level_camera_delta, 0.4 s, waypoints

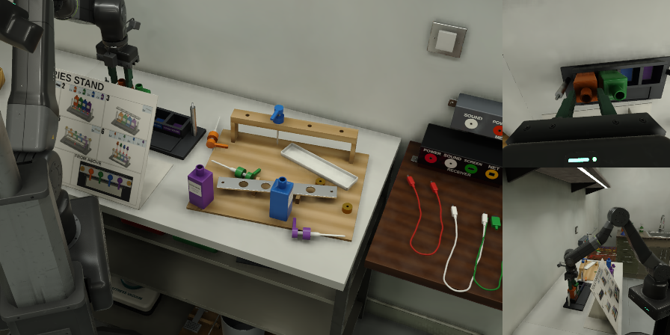R -363 1119 1587, 0 100 0, 90 0 -43, 40. Base. Camera 2095, 1 67 74, 100 -1 0

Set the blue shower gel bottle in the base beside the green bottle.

R500471500500500500504 B500500500
